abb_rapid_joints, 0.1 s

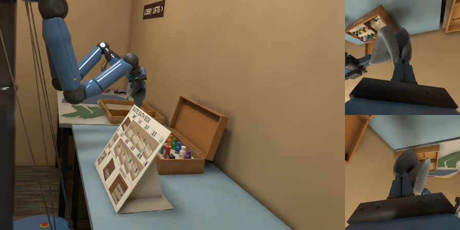R joints -20 12 115 28 -80 -49, 544 66 1119, 45 66 -59, -89 35 -29, 7. L joints 22 4 133 42 -99 -36, 510 227 1149, 64 -46 -62, 58 81 0, 5. Torso joints 775. Base. Camera 65 -1679 1344, 36 91 -20, 93 -34 11
T_ROB_R: MoveAbsJ [-20.1,11.7,115.0,28.3,-80.2,-49.2], vmax, fine, tool0;
T_ROB_R: g_MoveTo 6.9;
T_ROB_L: MoveAbsJ [21.6,4.4,132.5,42.2,-99.2,-35.7], vmax, fine, tool0;
T_ROB_L: g_MoveTo 5.3;
Set_torso [775.1];
Set_base [0.0,0.0,0.0];

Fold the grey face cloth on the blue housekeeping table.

T_ROB_R: MoveAbsJ [-24.4,12.3,121.9,17.1,-86.1,-45.6], vmax, fine, tool0;
T_ROB_R: g_MoveTo 4.2;
T_ROB_L: MoveAbsJ [22.4,2.5,131.6,42.3,-97.4,-38.0], vmax, fine, tool0;
T_ROB_L: g_MoveTo 4.7;
Set_base [-0.1,-0.1,0.0];
